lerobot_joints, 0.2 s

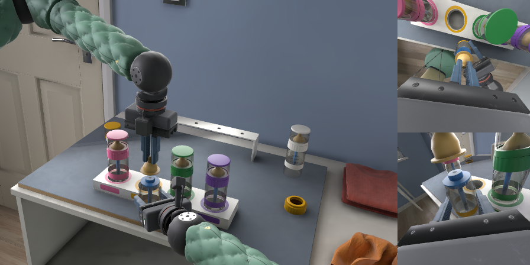R joints 86 56 -107 135 -16 -7 -89, 573 -1 74, 27 94 -22, 96 -27 -1, 55. L joints 115 31 -101 123 -71 81 -68, 572 -2 192, 0 0 -100, 41 -91 0, 11. Torso joints 488. Base. Camera 63 -633 675, 65 61 -45, 71 -70 6
{"right_j1.pos": 86.1, "right_j2.pos": 55.6, "right_j3.pos": -107.2, "right_j4.pos": 135.0, "right_j5.pos": -16.3, "right_j6.pos": -7.3, "right_j7.pos": -88.6, "right_grip.pos": 50, "left_j1.pos": 115.0, "left_j2.pos": 31.3, "left_j3.pos": -101.2, "left_j4.pos": 122.9, "left_j5.pos": -71.2, "left_j6.pos": 80.7, "left_j7.pos": -67.8, "left_grip.pos": 10, "t1.pos": 488.4, "forward.pos": 0.0, "left.pos": 0.0, "turn_left.pos": 0.0}

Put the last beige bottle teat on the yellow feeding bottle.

{"right_j1.pos": 86.1, "right_j2.pos": 55.6, "right_j3.pos": -107.2, "right_j4.pos": 135.0, "right_j5.pos": -16.2, "right_j6.pos": -7.3, "right_j7.pos": -88.6, "right_grip.pos": 45, "left_j1.pos": 114.2, "left_j2.pos": 31.3, "left_j3.pos": -101.6, "left_j4.pos": 123.1, "left_j5.pos": -72.3, "left_j6.pos": 80.2, "left_j7.pos": -67.5, "left_grip.pos": 7, "t1.pos": 488.4, "forward.pos": 0.0, "left.pos": 0.0, "turn_left.pos": 0.0}
